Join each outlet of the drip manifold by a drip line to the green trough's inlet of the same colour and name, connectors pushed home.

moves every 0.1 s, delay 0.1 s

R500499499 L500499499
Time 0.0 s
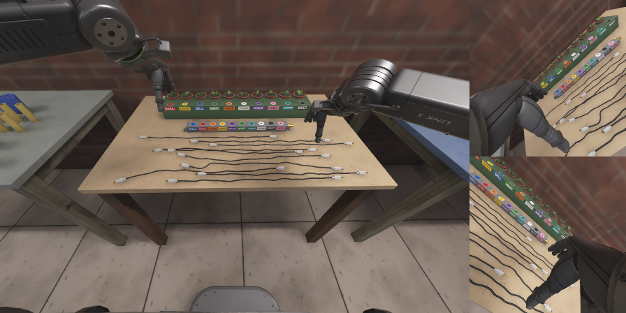C547 R562576354500600500500500600080t513490603i518589604m503590605r489590602l476588586e617534279 L457550353500600500500500400080t513510603i518411604m503410605r489410602l476412586e400510279

R500497499 L500497499
R500490499e499491501 L500490499e501491501
R499481499e499482501 L500481499e501483501
R499472499e499475501 L500472498e501475501
R499467498e499471501 L499467498e501472501
R500467499e499471501 L499467498e501471501
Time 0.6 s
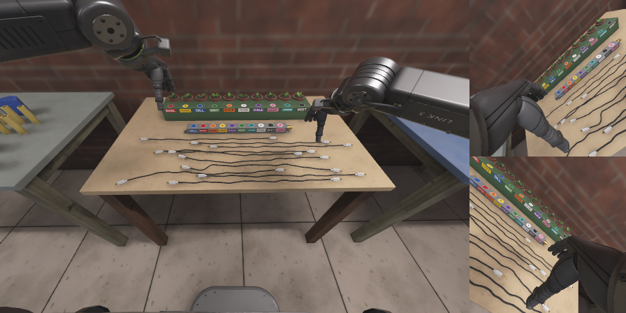C547 R562575354500600500500500600080t513490603i518589604m503590605r489590602l476588586e617534278 L457549354500600500500500400080t513510603i518411604m503410605r489410602l476412586e400510279

R500468499e499471501 L500469499e501471501
R500471499e499472501 L500472499e501472501
R500474499e499473501 L500474499e501473501
R500480499e500476501 L500480499e500475502
hold
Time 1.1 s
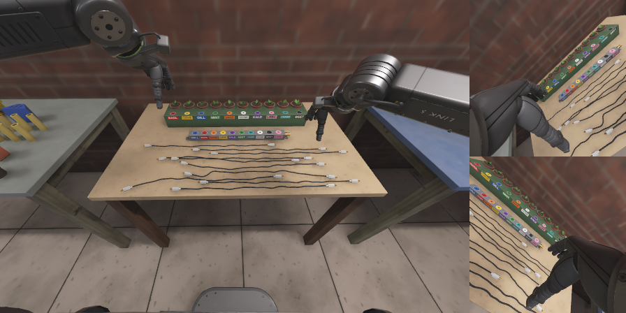C547 R562574354500600500500500600080t513490603i518589604m503590605r489590602l476588586e617533278 L457548354500600500500500400080t513510603i518411604m503410605r489410602l476412586e400510279

hold
L499498499
hold
hold
hold
hold
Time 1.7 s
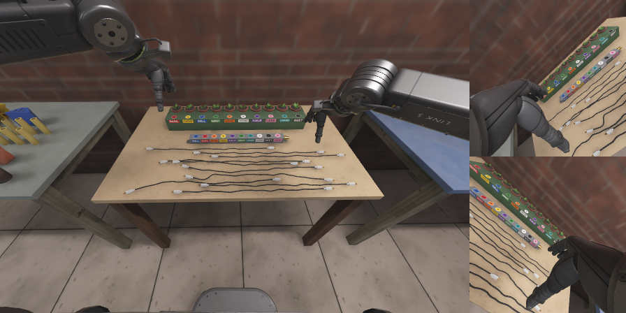C547 R562576354500600500500500600080t513490603i518589604m503590605r489590602l476588586e617534279 L457550354500600500500500400080t513510603i518411604m503410605r489410602l476412586e400510279

Lm500502500
Li498500500m500517498r500511501l500503502
Li496500500m500540486r500539494l501520506
Li496500500m501547466r501551474l505547495
Li497500500m502532462r502539459l506550470
Lm501512473r502517462l504531461
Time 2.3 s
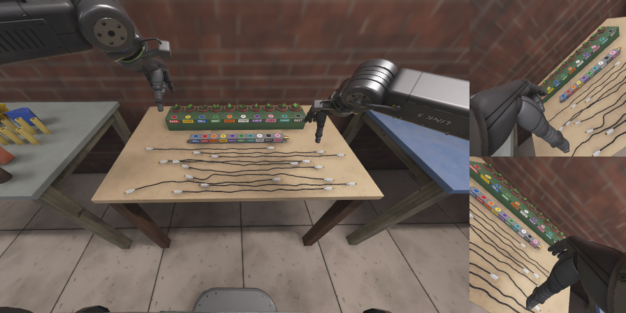C547 R562576354500600500500500600080t513490603i518589604m503590605r489590602l476588586e617534279 L457550354500600500500500400061t513510603i513411604m504461574r491463577l481460580e400510279

Lr500503479l501507473
Lr500501492l500499489
Lr500500498
Rm500498500 Ll500499498
Ri498500500m500483498r500489501l500497502 Ll500500498
Ri496500500m500460486r500467495l501480506
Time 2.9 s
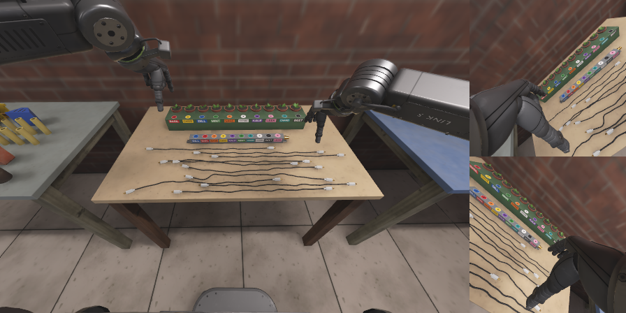C547 R562576354500600500500500600080t513490603i518589604m503589605r489590602l476588586e617534279 L457550354500600500500500400061t513511603i513411604m505463563r491466556l482467551e400510279

Ri496500500m501453466r501449473l505453495
Ri497500500m502468462r502458459l506450470
Rm501488473r502480461l504470461
Rr501496482
Rl500501489
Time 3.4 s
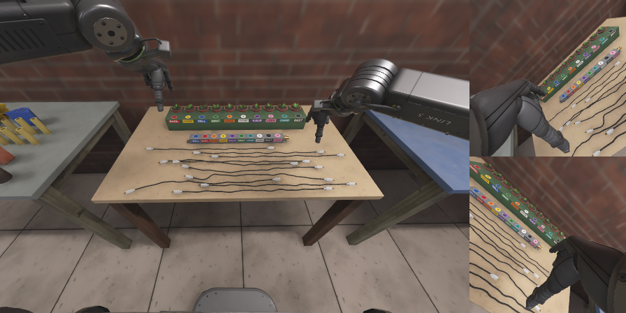C547 R562576354500600500500500600060t513490603i513589604m505537566r491533564l482532562e617534279 L457550354500600500500500400061t513511603i513411604m505463563r491466556l482467550e400510279

Rr500500498
R498500498500500501500r500500497l500500497
R491503498498502506500
R481507498495505514500
R467512497490509524500e494504510
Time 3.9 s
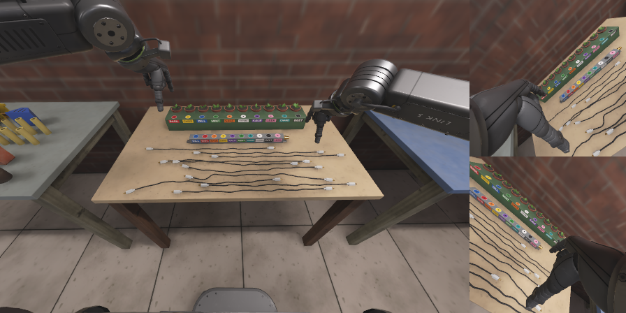C547 R561576354498600499501501600060t513489603i513589604m505537563r492533556l482533550e617534279 L457550354500600500500500400061t513511603i513411604m505463563r491466556l482467550e400510279

R453516496485514535500e491505514
R439516495479520546500e489508517
R429513497471528555500e486512521
R422507500462537564500e484519524
R420500507452545570500e481523526
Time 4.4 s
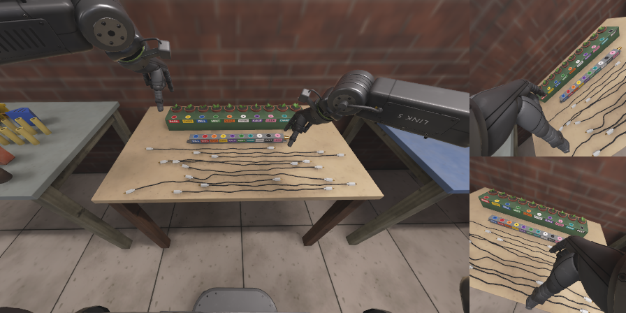C547 R537582352443580482517532593060t513489603i513589604m505537563r492533556l482533550e613538286 L457550354500600500500500400061t513511603i513411604m505463563r491466556l482467550e400510279

R424495518441553574500e478527527
R435494532430561577500e476534527
R450499547420567578500e474537526
R469505558413570579500e473534524
R488506563412571578500
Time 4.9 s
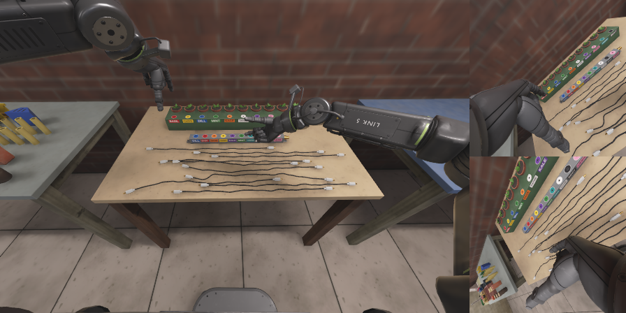C547 R510577361401495513499595530060t513489603i513589604m505537563r492533556l482533550e605547294 L457550353500600500500500400061t513511603i513411604m505463563r491466556l482467550e400510279

R507502562416572575500
R523503555421574571500
R536510542428575568500e477472514
R547520527435577563500e479467511
R554528510443578558500e478466510
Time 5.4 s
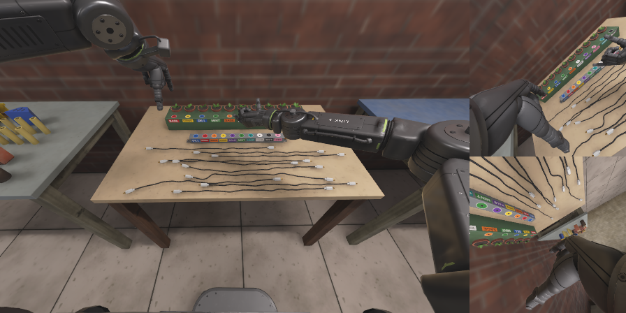C547 R514578388481497598411542484060t513489603i513589604m505537563r492533556l482533550e596547301 L457549353500600500500500400061t513511603i513411604m505463563r491466556l482467550e400510279

R557531494452579551500e480467507
R557530480461578543500e481468505
R554525470470574535500e481470504
R550519464477569526500e483472502
R544513463483561519500e486477501
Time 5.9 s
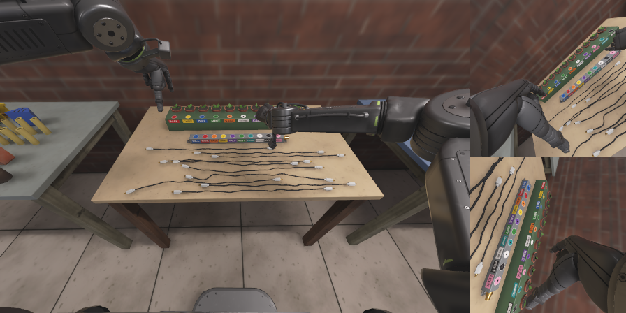C547 R537593386547569555429493570060t513489603i513589604m505537563r492533556l482533550e589536304 L457550353500600500500500400061t513511603i513411604m505463563r491466556l482467550e400510279

R536507465488552512500e487481501
R528503470492541507500e489486501
R519501477495529504500e491490501
R512500485497518502500e494495501
Re496497501
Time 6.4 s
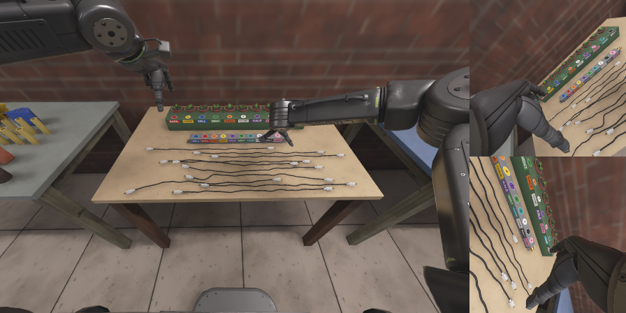C547 R551597372553584507489499599060t513489603i513589604m505537563r492533556l482533550e585528304 L457550353500600500500500400061t513511603i513411604m505463563r491466556l482467550e400510279

hold
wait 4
R500499498
hold
hold
R501499498
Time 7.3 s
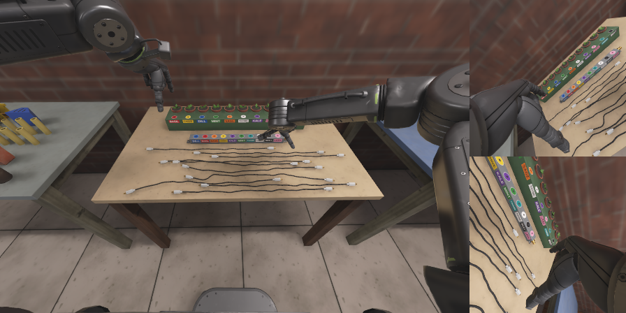C547 R552597370553585501497500600060t513489603i513589604m505537563r492533556l482533550e585527304 L457550353500600500500500400061t513511603i513411604m505463563r491466556l482467550e400510279

hold
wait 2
R500500498t500505501i500495501 L496504498500499501500t500495501i500505501
R499503497t500511501i500490501 L491510497500498503500t500489501i500510501
R498507495t500512501i500487501 L480522495499496505500t500488501i500512501
R498511492t500512500i500487500 L470534493498494508500t500488500i500513500
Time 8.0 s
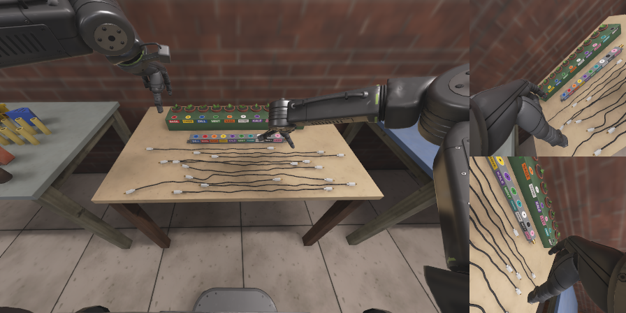C547 R552598370553585501497500600048t513497605i513581605m505537563r492533556l482533550e585527303 L455552353499600500501500400049t513503605i513419605m505463563r491466556l482467550e399510279

R497514490t500512500i500487500 L459546492498492511500t500488500i500513500
R496516488501499500500t500512500i500488500 L451555490497490513500t500488500i500512500
R496518488t500512500i500488500 L447559490497489514500t500488500i500512500e485520495
R496519487t500510500i500495500 L445561489497489514500t500490500i500505500e486520496
R496520487i500495500 L445561489497489514500i500505500e489520498
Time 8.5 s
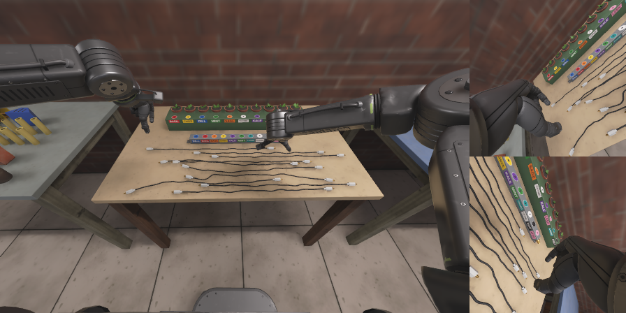C547 R551604366553585502497500600021t513515605i513561605m505537563r492533556l482533550e585530304 L437571350484599495514497401021t513485605i513438605m505463563r491466556l482467550e393517277

R496520487500499500500t500504499i500492499m500500499r500501499 L446562489497489514500t500499499i500505499m500500499r500500499
R496520487t499500500i500498500m501500500 L446562489497489515500t501489497i502517496m500500498r500500498l501500498
R496520487t500506499i500495499 L445562489497488515500t500498500i500502500m501500500r500500499l501500500
R496519487t500500501i500502500e494508504 L445562489497488515500t501489498i501508498m500500499r500500499l500500499e497523509
R496519487r500500501 L445561490497489515500t499504501i498492502m500500501r500500501l500500501e497527509
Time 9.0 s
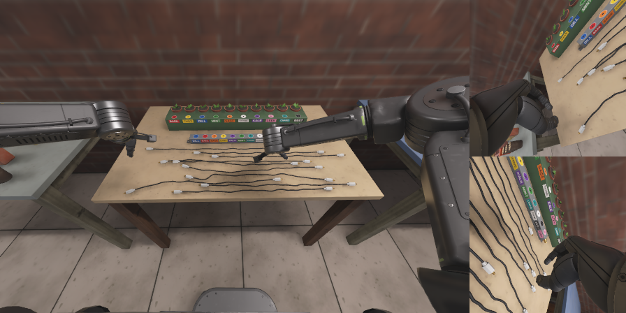C547 R549612361553585503496500600011t513522604i513555605m506537562r492534555l482533550e584534306 L415596346467593487529497404007t513476603i514448604m505464562r491466555l482467549e389526276

R496518488500499500500t500498500 L449557490497490514500e497530509
R497516489 L454551491498491512500
R498512492 L465539493499493510500i500498500e498526506
R499509493 L475527495499495507500e499523505
L486515497
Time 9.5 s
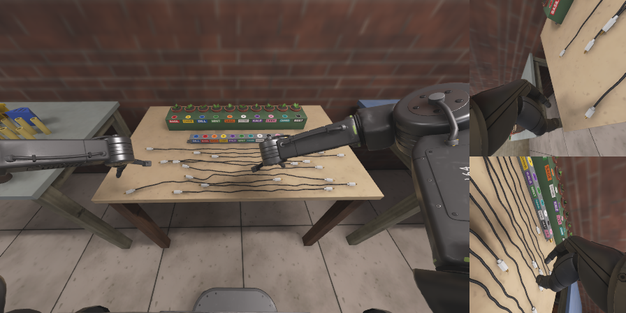C547 R548619357553585503495500600014t513521604i513558605m506537563r492534556l482533550e583537307 L395618342453586478542500409013t512479604i513442605m505463562r492466556l482467550e387538279

hold
hold
hold
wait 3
L502498498
hold
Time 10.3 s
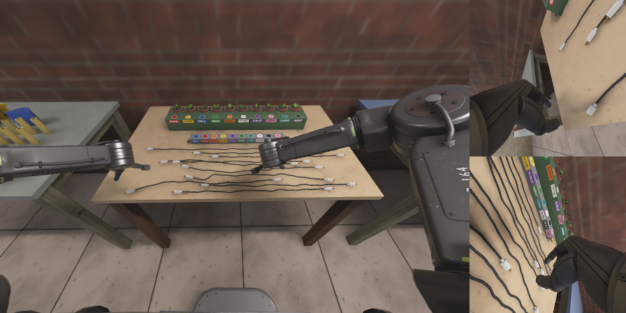C547 R548619357553585503495500600014t513521604i513558605m506537563r492534556l482533550e583537307 L393620342452585477543500410014t512479604i513442605m505463562r492466556l482467550e386541279

L502498498
hold
hold
R501505499500500498500 L501505499499500502500
R500512499500500496500 L502512499499500504500
R500525499500500492500 L502525499497500507500
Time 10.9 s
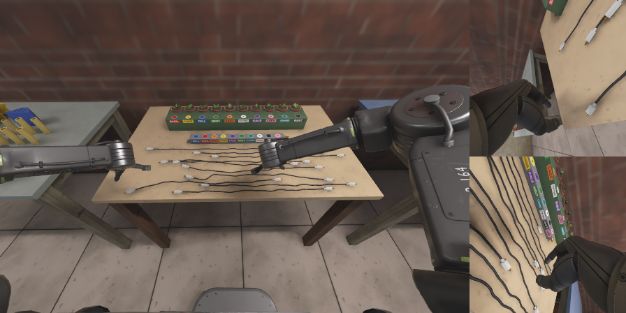C547 R547621357555584503495500600014t513521604i513558605m506537563r492534556l482533550e582538308 L394621342451584477543500410014t512479604i513442605m505463562r492466556l482467550e387541280

R500537500500500489500 L503536499495500510500
R499545500501500487500e468533512 L503544499494500512500
R499547500501500486500e464537511 L504547498494500513500e520518525
R499540499501500488500e469532507 L504540498496500511500e529524531
R499529498501500492500 L503529498497500508500e524520523
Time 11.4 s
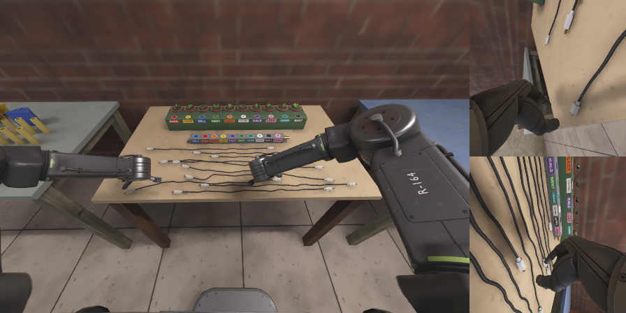C547 R548635357566575503495500600014t513521604i513558605m506537563r492534556l482533550e573548311 L394635341441575471543499410014t512479604i513442605m505463562r492466556l482467550e394547289

R500516498501500495500 L503516499498500505500e516511514
Le508508507
L501502499500500501500
hold
hold
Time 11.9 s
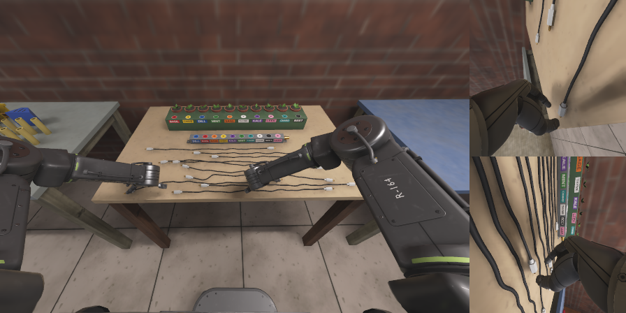C547 R547641357571570504495500600014t513521604i513558605m506537563r492534556l482533550e567554312 L394641341436571469543500410014t512479604i513442605m505463562r492466556l482467550e400552294

hold
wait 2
R501506498 L501504499
R501511498499500501500 L500509500
R501514498 L500512500
R501513498 L500512500
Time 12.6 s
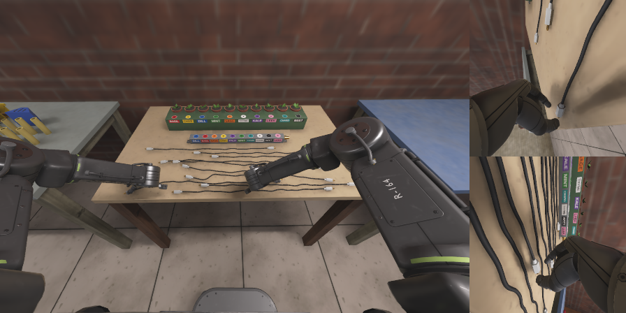C547 R548643357571571503495500600014t513521604i513558605m506537563r492534556l482533550e567555312 L394642342436571469544500410014t512479604i513442605m505463562r492466556l482467550e400553295

R500511499 L501510499
R501509499 L501508499
R501506499
L501502499
hold
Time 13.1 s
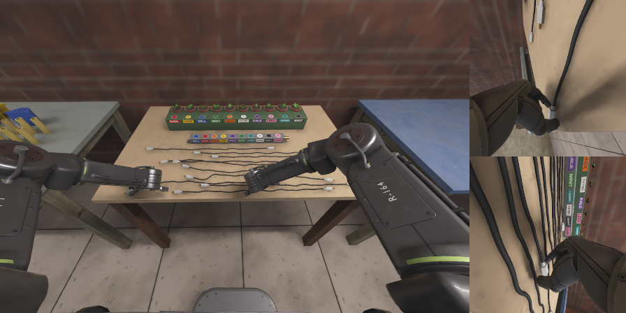C547 R547646357570571503495501600014t511521604i513558605m506537563r492534556l482533550e566559312 L394646342436571469543500410014t512479604i513442605m505463562r492466556l482467550e402556296

hold
Rt503500501
Rt504500501
Lt500498500i500502500
Rt505500501 L501500499t500496500i500504500
hold
L501501499t500496500i500504500
Rt506500500 Lt500497500i500505500
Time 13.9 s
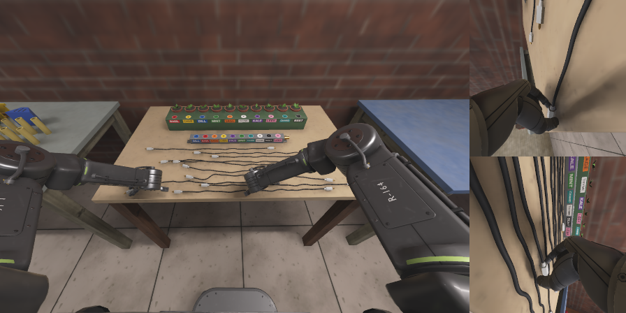C547 R547646357570571503495501600014t511521605i513558605m506537563r492534556l482533550e566559312 L394647342436571469543500410010t512476604i513445605m505464562r492466556l482467550e402556296

Lt500497500
Rt506499500 L501500499t501496500i501506500
Li501507499
Rt506499500 Lt500496500i501508499
Rt507499500 L501500499499499500500t501493498i502512496m500500499r500500499
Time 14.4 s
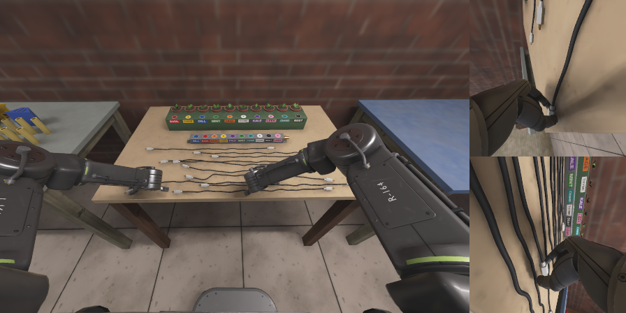C547 R547646357570571503495501600014t511521604i513558605m506537563r492534556l482533550e566559312 L394647342436571470543501410005t512473604i513447606m505464562r492466556l482467550e402556296

Lt502483494i504521492m500500497r500500497l500500498
Lt503476489i505527487l501500498
L501501499i504525488m500500497l501500498
Rt507499501 Lt502477489i503526487m500500497r500500498l501499498
Rt508499501 Lt503477490r500500498
